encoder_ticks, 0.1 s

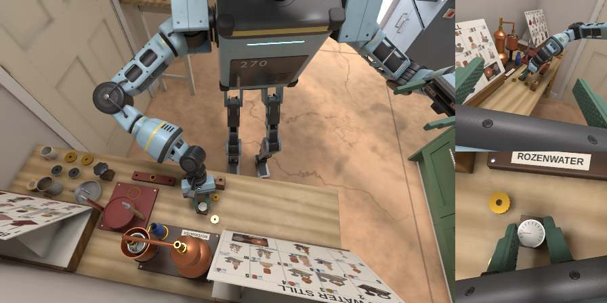R joints 83 55 -93 110 -146 55 67, 514 -267 35, 51 5 -86, 11 -99 0, 31. L joints 45 51 14 109 -49 81 -47, 424 299 434, 16 -98 -11, -99 -16 -5, 110. Torso joints 439. Base. Camera 777 -186 900, -49 3 -87, 7 100 -1
2995,2678,994,3295,390,2679,2806,31,2555,2628,2202,3290,1488,2970,1518,110,439,0,0,2048

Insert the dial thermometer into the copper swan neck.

3014,2684,985,3308,402,2686,2807,0,2555,2628,2203,3290,1489,2970,1518,110,439,0,0,2048
